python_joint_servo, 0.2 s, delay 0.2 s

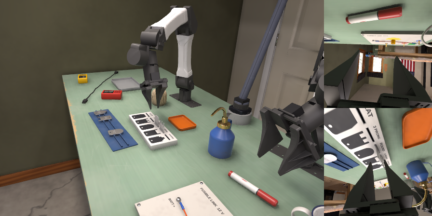R joints 25 7 105 54 68 -46, 348 -131 89, 6 43 -90, -96 26 6, 26. L joints -22 -47 149 31 59 -34, 290 320 104, 77 -25 -59, 38 92 10, 75. Camera 748 534 423, -50 -76 -40, -84 54 3
right.servo_j([0.431, 0.116, 1.831, 0.940, 1.192, -0.809])
right.gripper.move(0.026)
left.servo_j([-0.381, -0.823, 2.609, 0.548, 1.027, -0.587])
left.gripper.move(0.075)

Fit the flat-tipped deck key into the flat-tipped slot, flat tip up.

right.servo_j([0.490, 0.196, 1.733, 1.005, 1.226, -0.854])
